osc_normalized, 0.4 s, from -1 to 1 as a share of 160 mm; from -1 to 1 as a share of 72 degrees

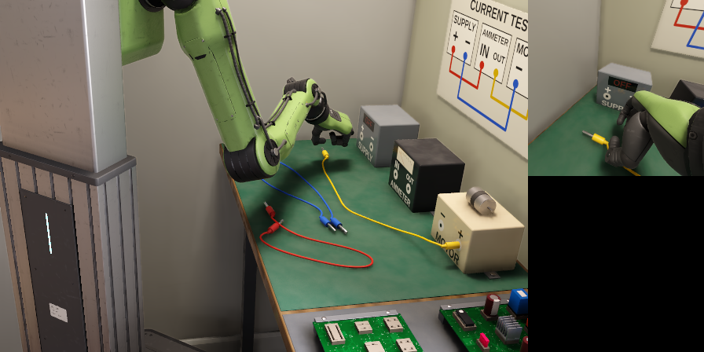R 501 -302 51, 35 23 -91, 65 -76 6, 13, tips 17 27 106, 17 67 108, 6 44 74, -10 40 66. Base. Camera -914 -831 670, 81 41 -43, 47 -88 4

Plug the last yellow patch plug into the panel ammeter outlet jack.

[0.118, 0.080, -0.158, 0.026, 0.010, 0.006, 0.73, 0.000, 0.000, 0.000, 0.000, 0.000, 0.000, 0.000, 0.000, 0.000, 0.000, 0.000, 0.000, 0.000, 0.000, 0.000]
